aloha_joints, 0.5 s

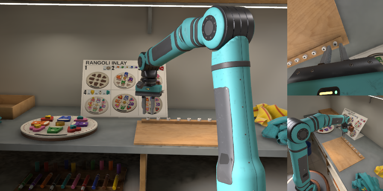R joints -46 8 102 0 71 36, 517 477 59, 0 0 -100, -18 98 0, 25. Camera -779 -64 404, 90 39 -19, 40 -92 2
[-0.807, 0.134, 1.772, 0.001, 1.231, 0.629, 0.23]

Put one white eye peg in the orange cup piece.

[-0.807, 0.142, 1.798, 0.001, 1.197, 0.630, 0.23]
